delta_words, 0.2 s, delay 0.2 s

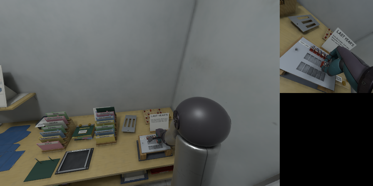R 137 675 402, 1 100 1, -10 -1 99, 6, tips 15 31 124, 16 60 126, 7 45 63, -10 43 56, -22 42 51. Base. Camera 785, 0 54 84, 100 0 0

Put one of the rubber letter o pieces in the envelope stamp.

R down 5 close 6t500505498i500496498m500499505r500499504l501499504 B500500500
